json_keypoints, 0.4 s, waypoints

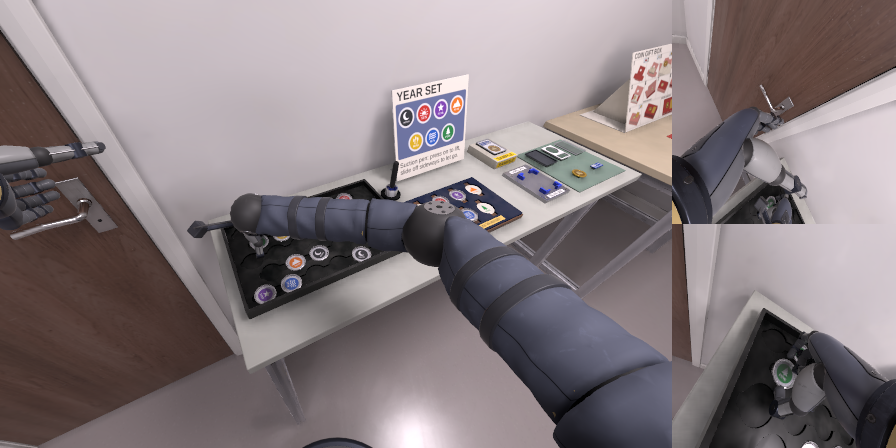R 601 140 887, 0 0 -100, 98 21 0, 30, tips 16 16 107, 16 78 108, 7 44 74, -10 40 66, -22 39 60. L 482 321 1214, 89 -26 -37, -10 -91 40, 96, tips 15 12 123, 21 -106 124, 4 -106 125, -13 -107 122, -28 -104 102. Camera 129 -8 1425, 69 -7 -72, -10 -99 0
{"right": {"points": [600.3, 140.9, 1006.7, 576.2, 135.1, 886.6, 625.0, 145.6, 886.7], "thumb": [15.9, 16.0, 107.1], "index": [15.9, 78.1, 107.6], "middle": [6.6, 43.8, 74.0], "ring": [-9.9, 40.5, 66.2], "little": [-21.6, 39.5, 59.7]}, "left": {"points": [375.4, 352.8, 1258.2, 476.3, 268.4, 1237.3, 488.2, 373.8, 1190.3], "thumb": [15.0, 12.0, 123.1], "index": [21.1, -105.7, 124.2], "middle": [4.0, -106.2, 125.3], "ring": [-12.6, -106.9, 121.5], "little": [-28.1, -104.4, 102.2]}}

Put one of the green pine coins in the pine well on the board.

{"right": {"points": [601.0, 140.4, 1004.1, 579.1, 135.0, 884.1, 623.5, 144.5, 884.1], "thumb": [16.4, 19.4, 106.0], "index": [16.4, 73.5, 107.6], "middle": [6.6, 43.8, 73.5], "ring": [-9.9, 40.2, 65.3], "little": [-21.0, 39.3, 58.9]}, "left": {"points": [376.2, 353.0, 1257.6, 477.2, 268.5, 1236.6, 489.0, 373.9, 1189.6]}}
